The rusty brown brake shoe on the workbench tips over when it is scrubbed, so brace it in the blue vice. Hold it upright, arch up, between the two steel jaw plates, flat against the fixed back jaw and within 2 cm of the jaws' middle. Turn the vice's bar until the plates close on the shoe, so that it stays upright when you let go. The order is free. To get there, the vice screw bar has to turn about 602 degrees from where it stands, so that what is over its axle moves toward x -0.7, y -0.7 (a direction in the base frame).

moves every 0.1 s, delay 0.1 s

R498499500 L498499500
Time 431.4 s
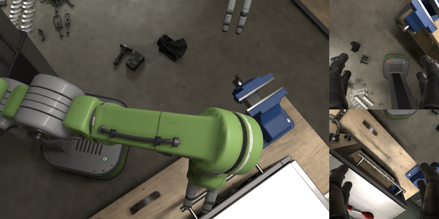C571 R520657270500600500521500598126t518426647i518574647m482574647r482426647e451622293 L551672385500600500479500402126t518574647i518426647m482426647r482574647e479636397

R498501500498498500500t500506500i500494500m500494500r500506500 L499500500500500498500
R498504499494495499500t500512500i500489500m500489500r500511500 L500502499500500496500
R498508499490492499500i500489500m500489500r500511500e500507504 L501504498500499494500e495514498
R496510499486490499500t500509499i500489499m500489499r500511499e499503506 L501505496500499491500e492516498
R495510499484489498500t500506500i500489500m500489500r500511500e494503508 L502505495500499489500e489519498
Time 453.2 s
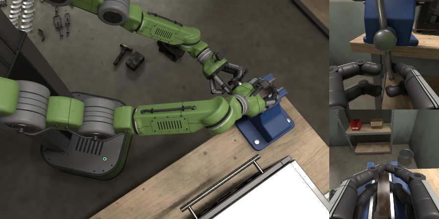C571 R578708336572551547555501416000t518495646i518508646m482508646r482490647e456686308 L566748356564516425424500435009t500513651i518489608m482489608r482511608e461693404

L529465521t499487495
L520453516t500484495
L508444507t500487496
L496443497t500491497
L481452485e468496494
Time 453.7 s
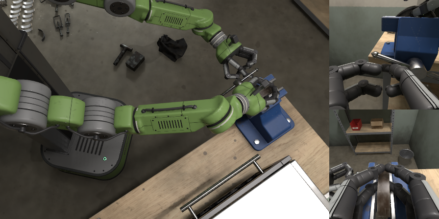C571 R578708337571551547555501416000t518495646i518508646m482508646r482490647e456686308 L575732363565517426425500434000t499497645i518489608m482489608r482511608e466687408

R498499499e501500500 L470469475t500499500
R499499497e501501500 L464487469t501504501
R499499497e501501500 L463502468t501510504
Re501499500 L467519471t500515507
L473532476t499519509
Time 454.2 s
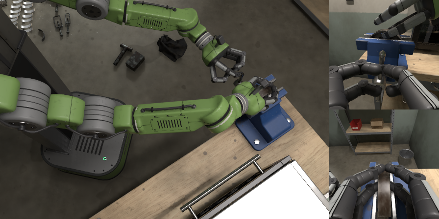C571 R578708337572551547555501416000t518495646i518508646m482508646r482491647e456686308 L559723353565517426425500434000t501483636i518489608m482489608r482511608e447687404

L484544483t499519510
L496552490t498517509
L512551500t497524512
L527536511t498509505
Re501498500 L532522521t499501502e549493504
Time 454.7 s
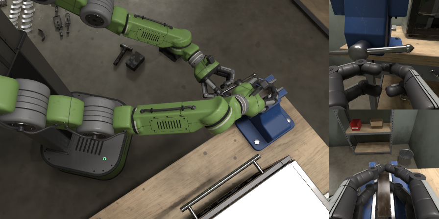C571 R578708336572551547554501416000t518495646i518508646m482507646r482490647e456686308 L558744349564516425424500435000t501502646i518489608m482489608r482511608e449695403

L535508526
L535490526t500497500
Re501498500 L531478522t500498500e528486509
R498499498500501500500 L523466513e510490506
Re500500500 L513461507
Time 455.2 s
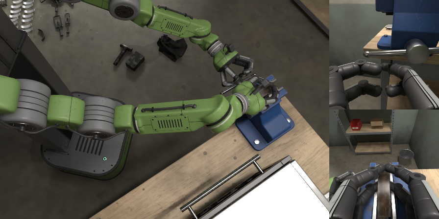C571 R578708337572551547555501416000t518495646i518508646m482508646r482491647e456685309 L575743361565516425424500435000t500500647i518489608m482489608r482511608e470690406

L502459500
L497455495
R497499499 L489461490
L484471486t501502501
L482480484
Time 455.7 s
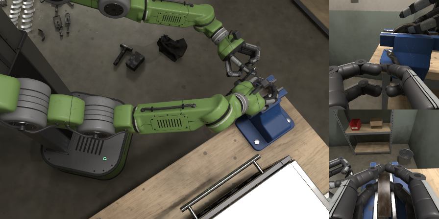C571 R578708337572552547554501416000t518495646i518508646m482508646r482491647e456686309 L574725361565517426425500434000t499497646i518489608m482489608r482511608e462688407

L483486485t501504501
L485492487t501505502
L487495489t501506502
L491497492
Lt501506502
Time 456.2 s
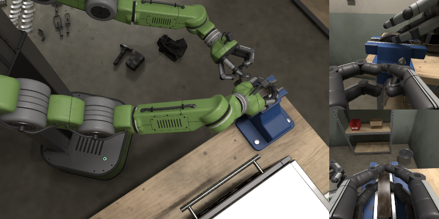C571 R578708337572551547554501416000t518495646i518508646m482508646r482491647e456686309 L567720355565517426424500434000t501499646i518489608m482489608r482511608e453688405

hold
R499500499
Lt499502501
Lt499502501
L498500498
L492500495t499500500
